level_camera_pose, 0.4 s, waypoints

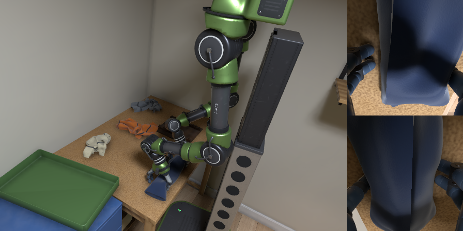R 144 922 996, -1 100 0, -87 -1 50, 83, tips 0 -51 146, 12 49 147, -12 49 146. L 42 922 818, 0 100 0, 87 0 -50, 82, tips 0 50 145, 12 -49 147, -12 -49 147. Base. Camera 939, 7 52 85, 99 -13 0
R536730499499600500413499550083t500500500i500500500m500500500 L510730454500600500587500450082t500500500i500500500m500500500 B500500500

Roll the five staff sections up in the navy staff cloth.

R535731500499600500413499550082 L510730455500600500587500450080t500498501
